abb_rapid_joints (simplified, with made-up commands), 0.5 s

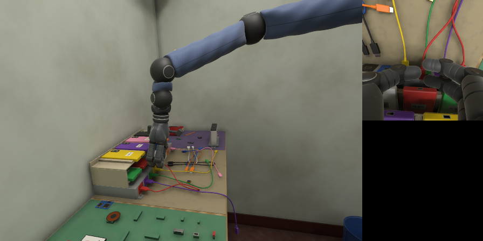R joints 91 15 -113 76 -63 1 45, 908 -15 872, 12 4 -99, -30 95 0, 2, tips 0 -14 159, 15 9 162, -15 13 162. Torso joints 783. Base. Camera 495 499 1200, 49 -84 -23, -87 -49 -5
MoveAbsJ [91.4,15.0,-113.5,75.9,-62.7,1.2,45.0], v10, fine, tool0;
g_MoveTo 2.1;
Set_thumb [0.0,-13.9,159.1];
Set_index [15.2,8.7,161.6];
Set_middle [-15.2,12.6,161.5];
Set_torso [783.3];
Set_base [0.0,0.0,0.0];

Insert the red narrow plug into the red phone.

MoveAbsJ [91.3,12.6,-113.9,71.7,-64.1,2.7,44.0], v40, fine, tool0;
g_MoveTo 0.0;
Set_thumb [0.0,5.6,145.6];
Set_index [15.2,-8.8,150.1];
Set_middle [-15.2,-6.4,149.5];
